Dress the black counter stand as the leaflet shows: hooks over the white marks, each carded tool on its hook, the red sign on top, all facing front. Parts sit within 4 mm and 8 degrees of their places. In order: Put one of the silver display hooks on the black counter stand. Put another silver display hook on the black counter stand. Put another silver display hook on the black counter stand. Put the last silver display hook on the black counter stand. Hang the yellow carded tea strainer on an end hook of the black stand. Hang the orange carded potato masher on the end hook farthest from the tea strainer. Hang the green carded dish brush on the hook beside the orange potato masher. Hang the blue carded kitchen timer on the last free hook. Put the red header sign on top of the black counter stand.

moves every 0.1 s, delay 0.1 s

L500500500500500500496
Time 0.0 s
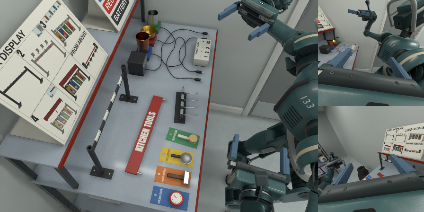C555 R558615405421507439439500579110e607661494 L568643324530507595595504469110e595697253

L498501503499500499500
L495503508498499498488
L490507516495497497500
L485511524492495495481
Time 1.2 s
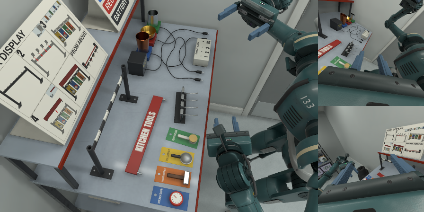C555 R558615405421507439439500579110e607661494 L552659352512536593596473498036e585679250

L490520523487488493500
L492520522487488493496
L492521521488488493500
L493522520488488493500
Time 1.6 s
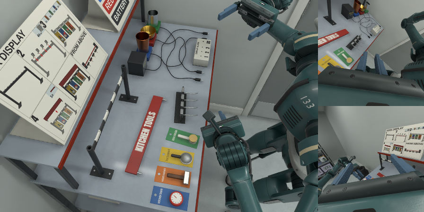C555 R558615405421507439439500579110e607661494 L548668361501552585591464521022e575678256

L494520519488489494500
L495518516490490495500
L496514512492492496500
L497510508495495497500
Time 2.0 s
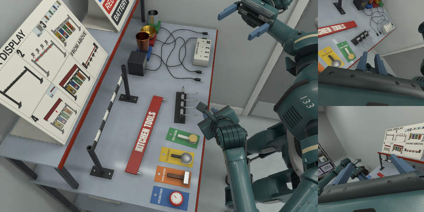C555 R558615405421507439439500579110e607661494 L545676369494565576583461540022e566677264

L498505504497497499500
hold
hold
hold
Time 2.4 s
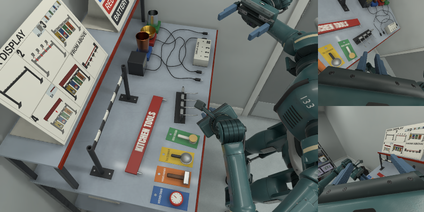C555 R558615405421507439439500579110e607661494 L544678370492568573581462545022e563677267

hold
R500497500 L500498500
R500491500e500491500 L500491500e500491500
R500482500e500482500 L500482500e500483501
R501476500e500476500 L501475500e499477501
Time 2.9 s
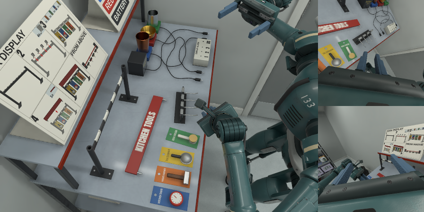C555 R558612405421507439439500579110e607660494 L544675370492568573581462544022e563675267

R501476500e498477499 L501476500e499477501
R500477500e499478499 L500478500e499478501
R499478500e500479500 L500479500e500479500
R500481500e501480500 L500481500e500480500
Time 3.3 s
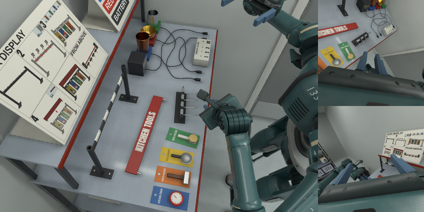C555 R558601405421507439439500579110e606650494 L544665370492568573581462544022e563666267

R500486500e502485501 L500486500e502483499
Re502492501 Le502490499
hold
hold
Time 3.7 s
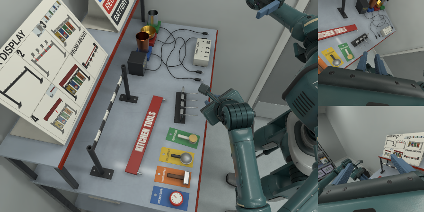C555 R558597405421507439439500579110e607643494 L545661370492568573581462544022e563659267

hold
hold
L500499500 B501499500
B506495502
B515487506
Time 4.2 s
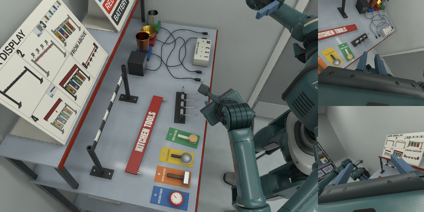C555 R558597405421507439439500579110e607644494 L544661370492568573581462544022e563659267

B525478510
B532472512
B533471513
B531473512
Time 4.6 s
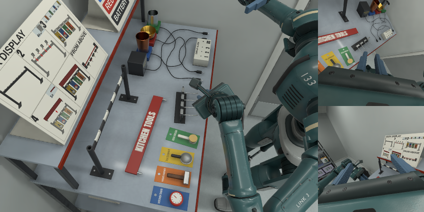C555 R550597413422507437437500578110e597644503 L537660378490568573580462546022e559659274

B524479510
B516486506
hold
hold
